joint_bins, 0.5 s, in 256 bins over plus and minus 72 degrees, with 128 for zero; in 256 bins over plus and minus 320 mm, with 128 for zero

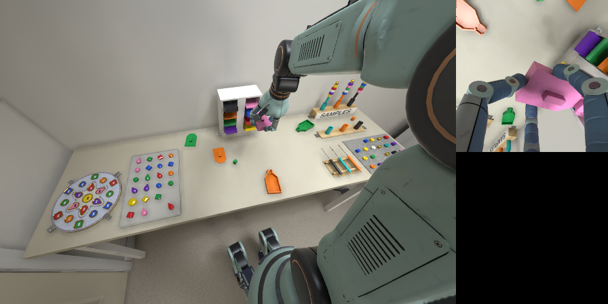R joints 17 -4 110 7 52 -16, 408 -109 213, 20 -2 -98, 98 -7 20, 47, tips 0 -17 147, 34 18 151, -34 19 151. Torso joints 170. Base. Camera 49 183 612, 57 -22 -79, -37 -93 0

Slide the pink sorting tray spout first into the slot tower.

129 128 127 129 128 132 58 128 128 128 128 128 128 128 128 128 128 128 128 128
